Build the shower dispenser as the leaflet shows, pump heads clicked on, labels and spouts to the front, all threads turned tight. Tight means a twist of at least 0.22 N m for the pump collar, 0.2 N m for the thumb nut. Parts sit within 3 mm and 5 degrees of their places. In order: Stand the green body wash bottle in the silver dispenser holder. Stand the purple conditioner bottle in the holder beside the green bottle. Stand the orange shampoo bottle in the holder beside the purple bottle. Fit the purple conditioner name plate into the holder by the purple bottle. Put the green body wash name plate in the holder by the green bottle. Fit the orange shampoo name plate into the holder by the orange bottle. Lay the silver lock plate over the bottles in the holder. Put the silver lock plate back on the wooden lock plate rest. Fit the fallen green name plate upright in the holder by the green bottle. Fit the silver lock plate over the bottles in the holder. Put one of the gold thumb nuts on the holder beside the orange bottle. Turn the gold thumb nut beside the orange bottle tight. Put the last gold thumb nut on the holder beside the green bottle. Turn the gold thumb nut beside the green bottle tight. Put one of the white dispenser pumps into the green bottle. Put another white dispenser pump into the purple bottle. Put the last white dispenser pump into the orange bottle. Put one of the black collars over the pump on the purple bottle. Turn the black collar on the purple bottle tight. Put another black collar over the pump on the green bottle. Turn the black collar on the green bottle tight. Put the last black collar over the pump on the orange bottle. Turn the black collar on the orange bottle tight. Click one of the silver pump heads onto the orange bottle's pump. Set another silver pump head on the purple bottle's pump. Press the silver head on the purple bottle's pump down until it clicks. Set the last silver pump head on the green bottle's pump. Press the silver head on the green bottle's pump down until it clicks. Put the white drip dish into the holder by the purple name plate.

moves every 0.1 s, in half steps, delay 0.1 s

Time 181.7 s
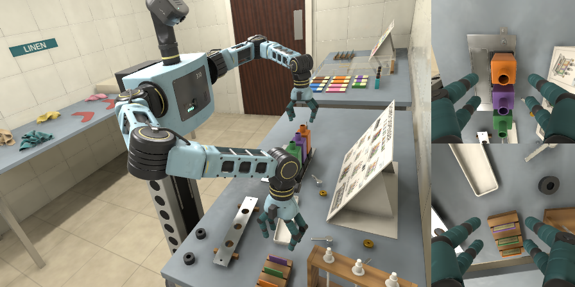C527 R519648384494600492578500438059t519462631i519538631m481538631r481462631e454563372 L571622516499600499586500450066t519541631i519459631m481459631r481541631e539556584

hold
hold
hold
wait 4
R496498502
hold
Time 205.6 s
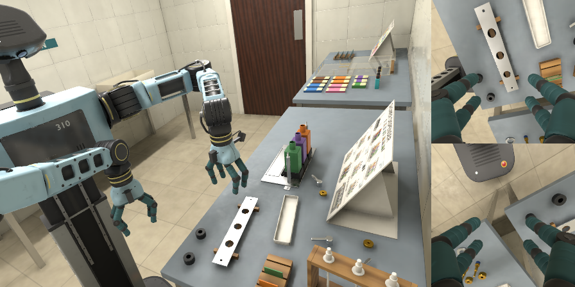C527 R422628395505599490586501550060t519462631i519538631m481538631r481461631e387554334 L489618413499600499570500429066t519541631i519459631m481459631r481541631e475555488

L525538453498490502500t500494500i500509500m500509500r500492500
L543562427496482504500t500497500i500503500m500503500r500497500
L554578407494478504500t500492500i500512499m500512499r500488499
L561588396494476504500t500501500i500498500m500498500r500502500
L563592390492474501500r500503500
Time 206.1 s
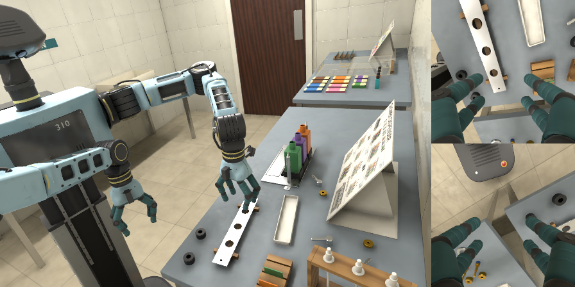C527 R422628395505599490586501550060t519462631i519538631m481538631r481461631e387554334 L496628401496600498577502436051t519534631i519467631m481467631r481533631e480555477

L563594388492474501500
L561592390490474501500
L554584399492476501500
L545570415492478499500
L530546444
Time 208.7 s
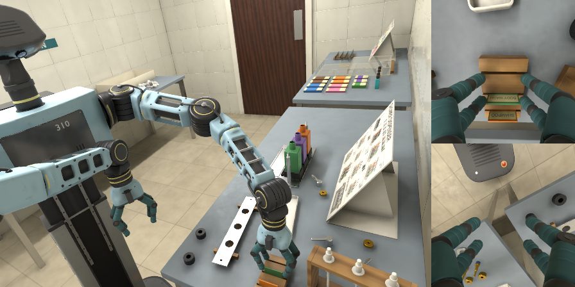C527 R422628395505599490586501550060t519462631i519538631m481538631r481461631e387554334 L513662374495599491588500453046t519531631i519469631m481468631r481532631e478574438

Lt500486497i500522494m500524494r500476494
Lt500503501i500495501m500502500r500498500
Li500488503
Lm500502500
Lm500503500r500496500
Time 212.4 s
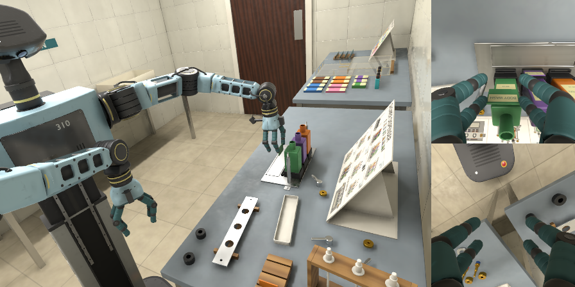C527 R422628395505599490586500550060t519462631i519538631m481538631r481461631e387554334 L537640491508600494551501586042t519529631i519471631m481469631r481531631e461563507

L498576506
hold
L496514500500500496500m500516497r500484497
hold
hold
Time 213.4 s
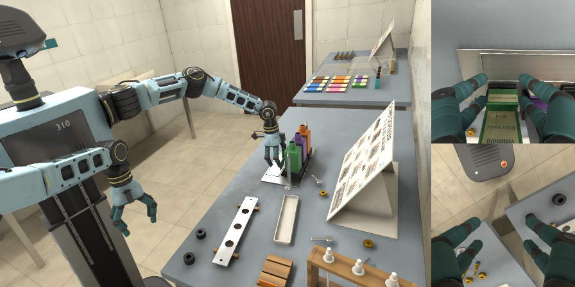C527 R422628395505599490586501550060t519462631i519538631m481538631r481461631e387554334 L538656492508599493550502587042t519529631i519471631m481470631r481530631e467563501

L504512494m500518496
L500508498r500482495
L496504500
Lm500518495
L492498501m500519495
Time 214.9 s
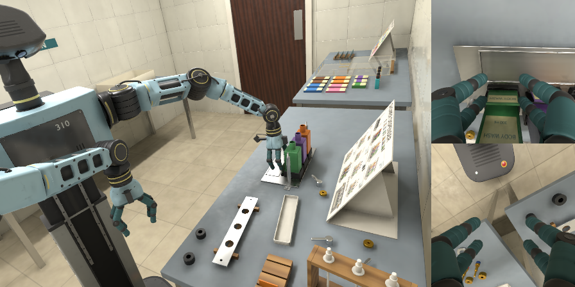C527 R422628395505599490586500550060t519462631i519538631m481538631r481461631e387554334 L539659491507599491550504587042t519529631i519471631m481469631r481529631e470564496

L496502496
Lm500522494
Lr500479495
Lm500522494
hold
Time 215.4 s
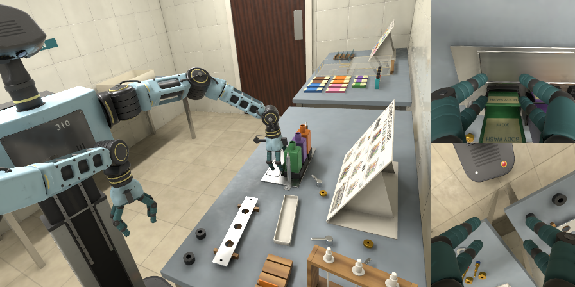C527 R422628395505599490586501550060t519462631i519538631m481538631r481461631e387554334 L539660491509599495550500587042t519529631i519471631m481470631r481531631e470564497

hold
Lm500523494r500478495
hold
L496500500
L496504500
L496508500r500477494
L496510500r500476494
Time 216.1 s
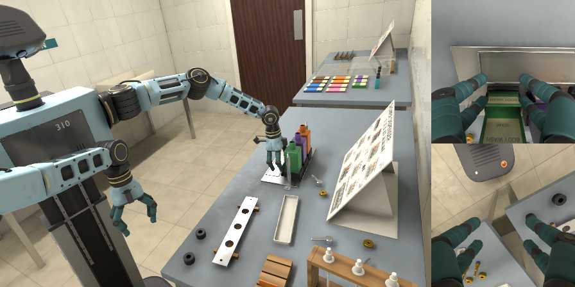C527 R422628395505599490586500550060t519462631i519538631m481538631r481461631e387554334 L539660491509599495550500587042t519529631i519471631m481470631r481531631e470564497

hold
Lt500502500i500498500m500521495r500477494
Lt500510500i500490500m500513497r500486496
Lt500509500m500511498r500487497
Lm500510498r500488497
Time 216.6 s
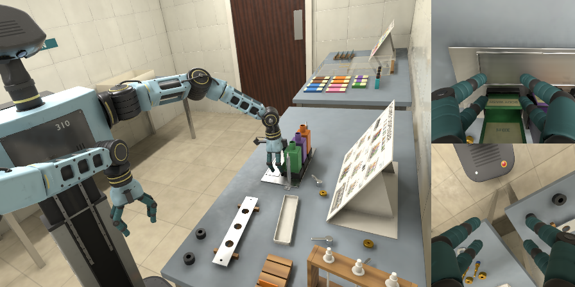C527 R422628395505599490586500550060t519462631i519538631m481538631r481461631e387554334 L539662491509599495550500587047t519532631i519469631m481470631r481531631e470564496

Lm500508498r500490498
Lm500507498r500491498
Lm500505499r500492498
Lm500504499r500494498
Lm500502500r500495499
Lm500501500r500497499
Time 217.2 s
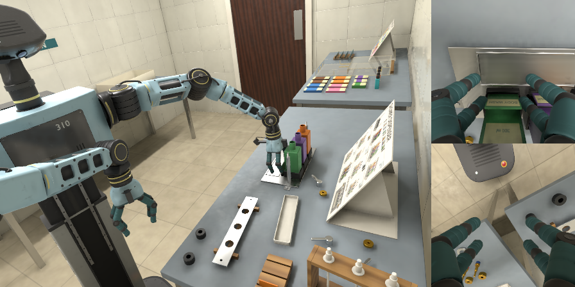C527 R422628395505599490586501550060t519462631i519538631m481538631r481461631e387554334 L539662491509599495550500587061t519538631i519461631m481469631r481531630e470564496

Lm500500501r500498500
Lm500499500r500499500
Lm500498500r500501500
Lm500498500r500502501
Lm500496500r500503501
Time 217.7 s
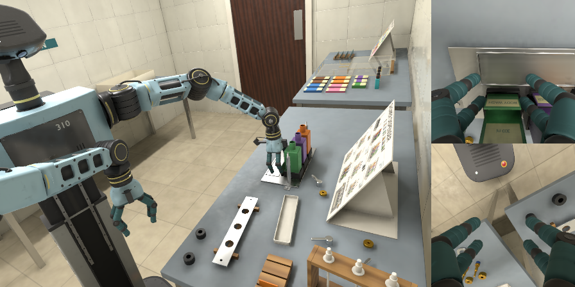C527 R422628395505599490586501550060t519462631i519538631m481538631r481461631e387554334 L539662491509599495550500587061t519538631i519461631m481467631r481532630e470564496

Lm500496500r500505501
Lm500496500r500505500
hold
hold
hold
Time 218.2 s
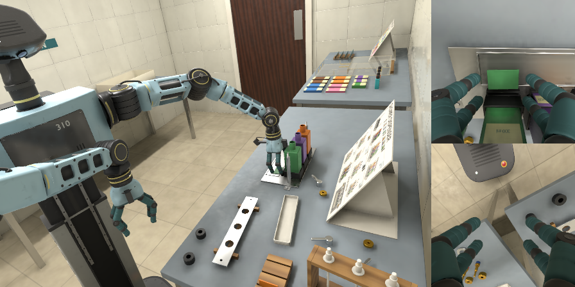C527 R422628395505599490586501550060t519462631i519538631m481538631r481461631e387554334 L539662491509599495550500587061t519538631i519461631m481462631r481537631e470564496

hold
hold
L496496498
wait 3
L490476503
L484450507i500501500
L484418507
L486392505
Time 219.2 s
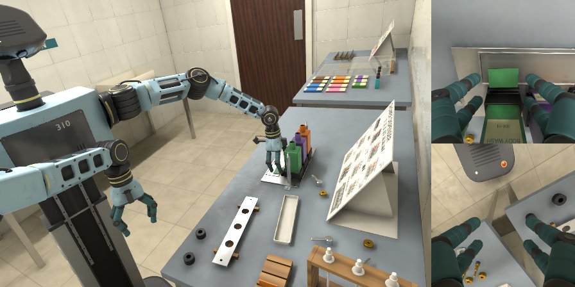C527 R422628395505599490586501550060t519462631i519538631m481538631r481461631e387554334 L539659491509599495550500587060t519538631i519462631m481462631r481538631e468563499

L490370501e455490549
L492356494500502500500e461488540
L488362469500512500500
L482382437500524500500
L472414400500536500500
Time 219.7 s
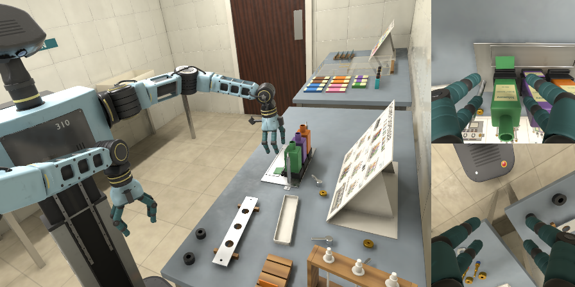C527 R422628395505599490586501550060t519462631i519538631m481538631r481461631e387554334 L537635490509599494551500586060t519538631i519462631m481462631r481538631e459562509

L466444370500544500500
L461474353500550500500
L460494345500554500500
L460508343500556502500
L458516341500556502500
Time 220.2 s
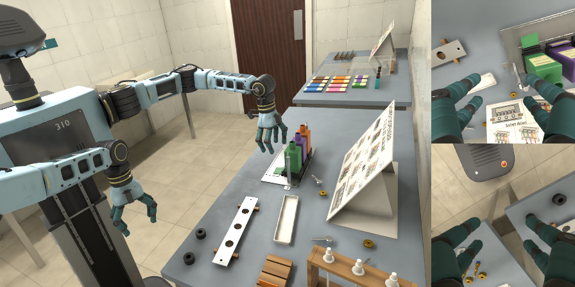C527 R422628395505599490586501550060t519462631i519538631m481538631r481461631e387554334 L531624466508599493574499567060t519538631i519462631m481462631r481538631e461560507

L458524343498554502500
L458528345498554500500
L460532345498554500500
L460534347498554500500
L460538347498552500500
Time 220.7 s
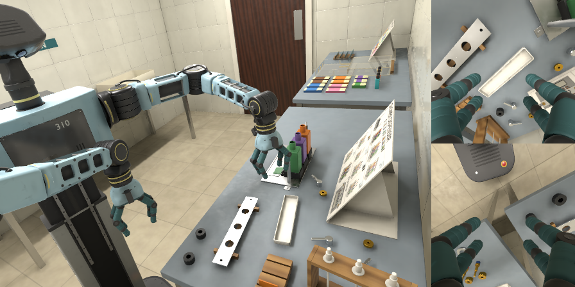C527 R422628395505599490586501550060t519462631i519538631m481538631r481461631e387554334 L524629434504599491594500535060t519538631i519462631m481462631r481538631e471560495

L460540347498552500500e549508391
L459542349500552500500e544510379
L461544349500552500500e534512374
L461546349500552500500e525520365
L461546349498552498500e515526359
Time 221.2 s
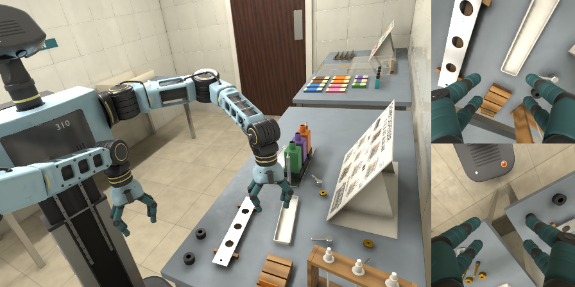C527 R422628395505599490586501550060t519462631i519538631m481538631r481461631e387554334 L517637403499600490600500499060t519538631i519462631m481462631r481538631e481562473

L461548351498552498500
L461548355498550498500
L464544369498544498500
L469538390498536498500
L478524428498524498500
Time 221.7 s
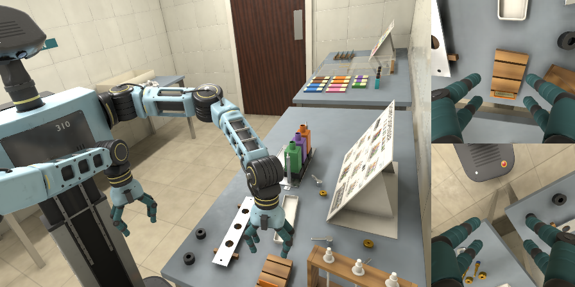C527 R422628395505599490586501550060t519462631i519538631m481538631r481461631e387554334 L510647374496600491593501464060t519538631i519462631m481462631r481538631e481568445

L488512463
hold
hold
hold
L498498500
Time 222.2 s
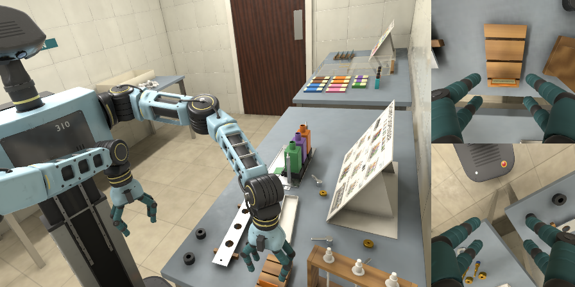C527 R422628395505599490586501550060t519462631i519538631m481538631r481461631e387554334 L507651365495599491589500454060t519538631i519462631m481462631r481538631e478571435

L500510500500502500500
L502532502
L502550504500504500500
L500558504
L500548502
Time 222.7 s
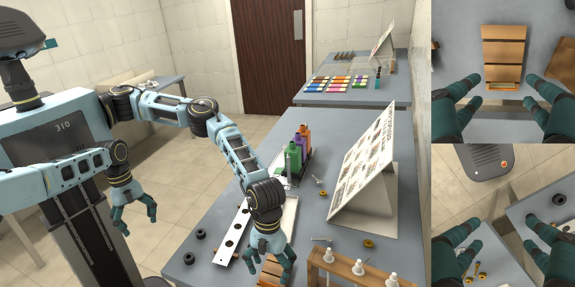C527 R422628395505599490586501550060t519462631i519538631m481538631r481461631e387554334 L508655365495599491588500453060t519538631i519462631m481462631r481538631e477573434

L498530502
hold
hold
hold
L496498502
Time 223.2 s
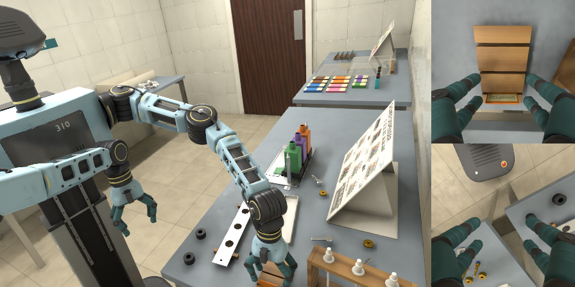C527 R422628395505599490586501550060t519462631i519538631m481538631r481461631e387554334 L508661365495599491588500452060t519538631i519462631m481462631r481538631e476577432

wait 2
Lt500495500i500505500m500505500r500495500
hold
L494498502t500495500i500505500m500505500r500495500
Lt500495500i500505500m500505500r500495500
Lt500495500i500505500m500505500r500495500
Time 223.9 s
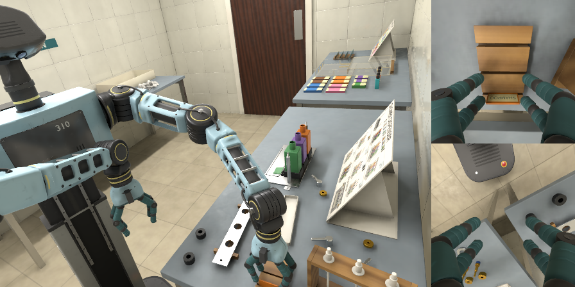C527 R422628395505599490586501550060t519462631i519538631m481538631r481461631e387554334 L508661365495599491588500453050t519533631i519467631m481466631r481534631e476577432

Li500506499m500506499r500494499
L498498500t500492498i500513497m500514497r500486497
Lt500488497i500520495m500522495r500478495
Lt500502500i500497501m500502500r500498500
Lt500506502
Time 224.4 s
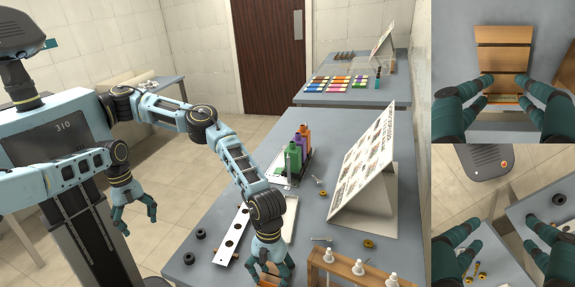C527 R422628395505599490586501550060t519462631i519538631m481538631r481461631e387554334 L508661365495599491588500453022t519521629i519483628m481470631r481530631e476577432

L496486502m500503500r500498500
L496464502r500496500
L487438511m500504500
L472416524m500505500r500495500
L453402543r500495500
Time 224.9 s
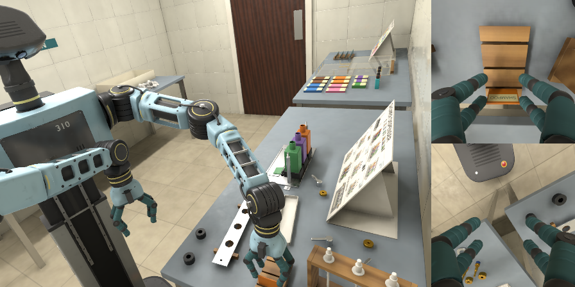C527 R422628395505599490586501550060t519462631i519538631m481538631r481461631e387554334 L507656366495599491588500453041t519529631i519471631m481468631r481532631e477574434

L438394560m500506500r500494500
L425392571m500506499r500494499
L419392577r500493499
L419400575m500507499e504452598
L428414568e497462584
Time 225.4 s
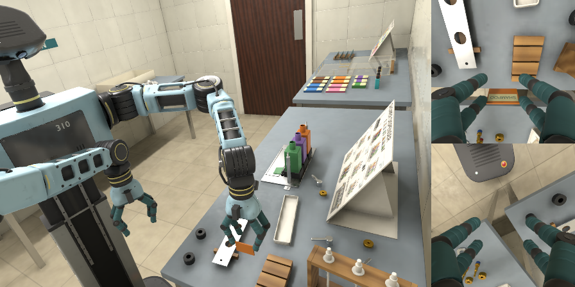C527 R422628395505599490586501550060t519462631i519538631m481538631r481461631e387554334 L495635378496599490588499453042t519529631i519471631m481469632r481531632e483562454

L445436553m500508499r500492499e494470560
L466462532m500508498r500492498e498488532
Le497496514
Lm500509498r500491498
hold
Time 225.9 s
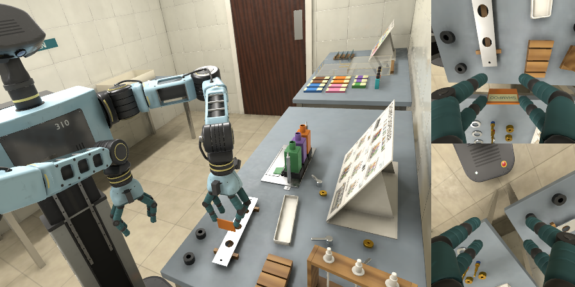C527 R422628395505599490586500550060t519462631i519538631m481538631r481461631e387553334 L486625386496599490588499453042t519529631i519471631m481469631r481531631e482557466

hold
Lm500510498r500490498
B500502500
B500506500
Lm500511498r500489498 B500511500
B500515500
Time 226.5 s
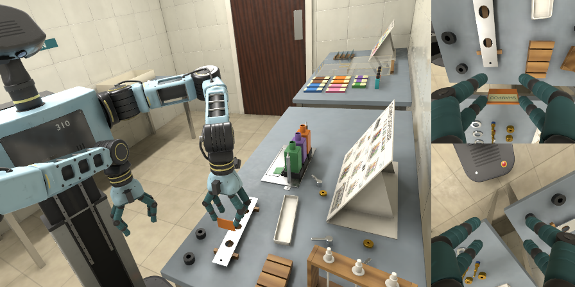C527 R422628396505599490586500550060t519462631i519538631m481538631r481461631e388554335 L487625387495599491588500453042t519529631i519471631m481469631r481531631e483557467

B500520500
Lm500512498 B499524500
Lr500488498 B499528500
B499531500
Lr500488497 B500535500
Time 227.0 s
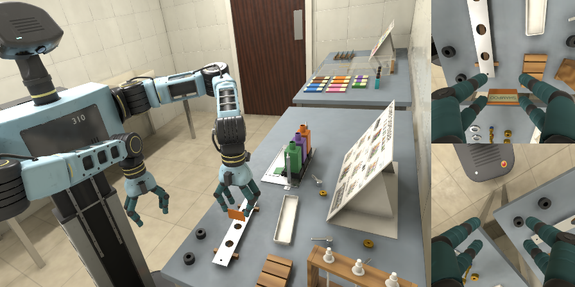C527 R430628404505599490586500550060t519462631i519538631m481538631r481461631e396554343 L495625395495599491588500453042t519529631i519471631m481469631r481531631e491557476

Lm500513497r500487497 B500539500
B499543500
B499546500
Lm500514497r500487497 B499549500
Lr500486497 B499551500
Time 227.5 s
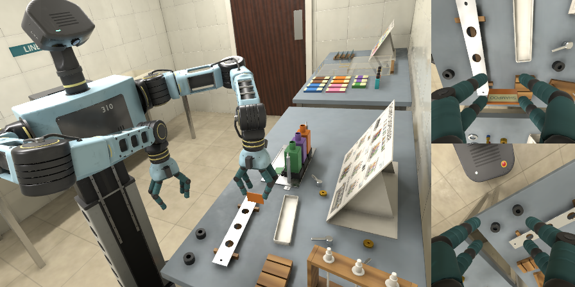C527 R446628420505599490586500550060t519462631i519538631m481538631r481461631e411554359 L510625411495599491588500453042t519529631i519471631m481469631r481531631e506557491

B499554500
Lm500515497 B499556500
B499558500
Lr500485497 B499560500
B499562500
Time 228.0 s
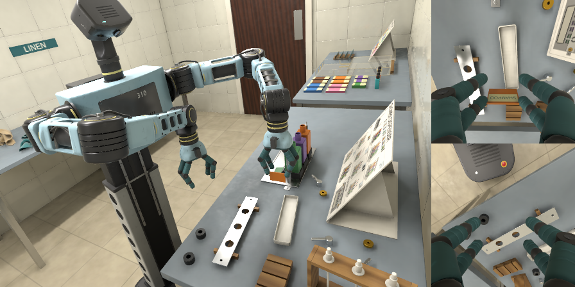C527 R466628442505599490586500550060t519462631i519538631m481538631r481461631e432554381 L531625433495599491588500453042t519529631i519471631m481469631r481531631e527557513

Lm500516497 B499563500
Lr500484497 B499563500
B499564500
B499564500
Lm500517496 B499564500
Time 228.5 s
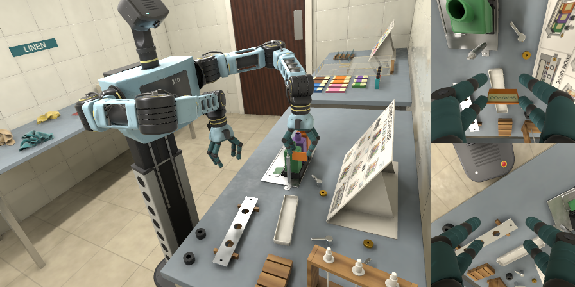C527 R491628467505599490586501550060t519462631i519538631m481538631r481461631e456554406 L555625458495599491588500453042t519529631i519471631m481469631r481530631e551557538

Lr500483496 B499564500
B499564500
Lm500518496 B499562500
B499561500
Lr500482496 B499559500
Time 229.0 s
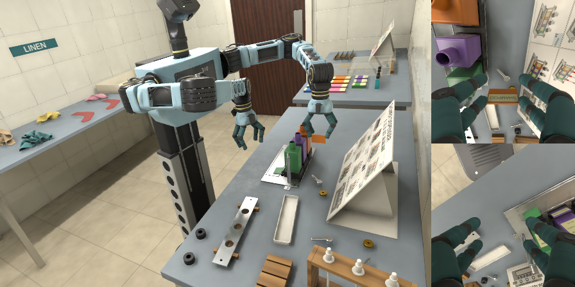C527 R515628492505599490586501550060t519462631i519538631m481538631r481461631e480554431 L580625483495599491588500453042t519529631i519471631m481470631r481530631e575557563

B499557499
B499555500
Lm500519496 B499553500
Lr500481496 B499551500
Lm500519495 B499548500
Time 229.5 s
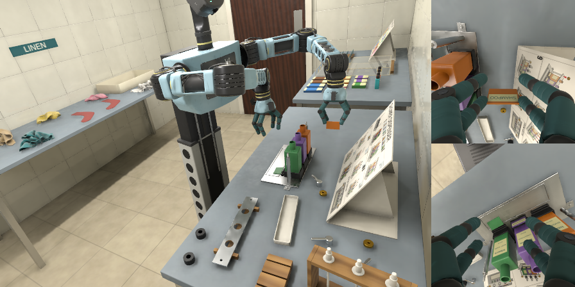C527 R536628514505599490586501550060t519462631i519538631m481538631r481461631e502554453 L601625505495599491588500452042t519529631i519471631m481470631r481530631e597557585

Lr500481495 B499544500
B499541500
Lm500520495r500480495 B499537500
B499534500
B500530500
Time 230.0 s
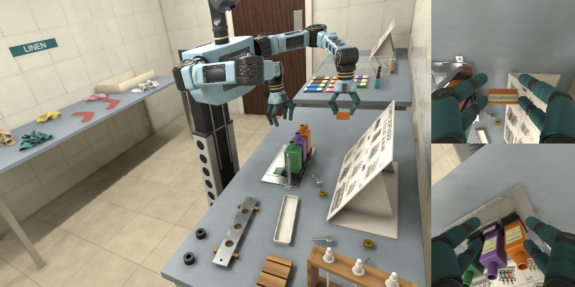C527 R553628532505599490586501550060t519462631i519538631m481538631r481461631e518554470 L617625523495599491588500452042t519529631i519471631m481470631r481530631e613557603

B500526500
Lr500479495 B500522500
B500517500
Lm500521494r500479494 B500513500
B499509500
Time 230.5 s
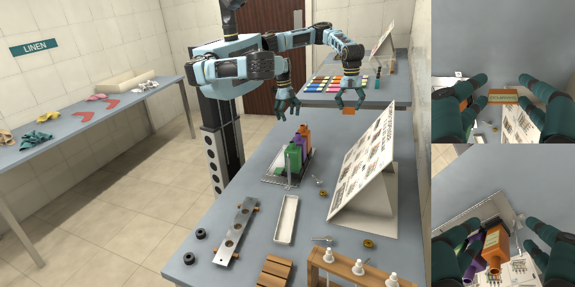C527 R562628541505599490586501550060t519462631i519538631m481538631r481461631e527554480 L627625532495599491588500452042t519529631i519471631m481470631r481530631e623557612

Lr500478494
hold
hold
Lm500522494
hold
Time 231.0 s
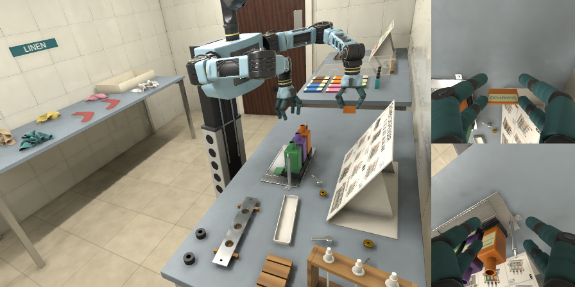C527 R563628543505599490586500550060t519462631i519538631m481538631r481461631e529554482 L628625534495599491588500452042t519529631i519471631m481470631r481530631e624557614

Lr500477494
hold
Lm500522493r500477493
hold
Lm500523493
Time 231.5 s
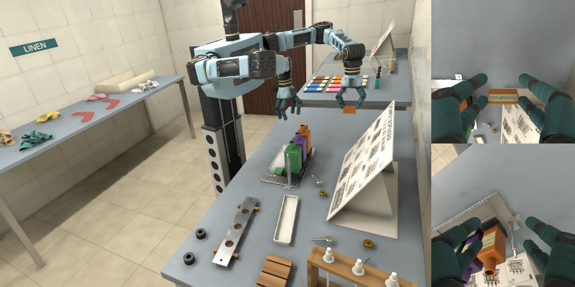C527 R564628543505599490586501550060t519462631i519538631m481538631r481461631e529554482 L628625534495599491588500452042t519529631i519471631m481470631r481530631e624557614

Lr500476493
hold
hold
R486492473502510500500 L484492499500524500500
R473486444502520500500 L470486496500550500500m500524493
R460478407504532500500 L454478493500580500500
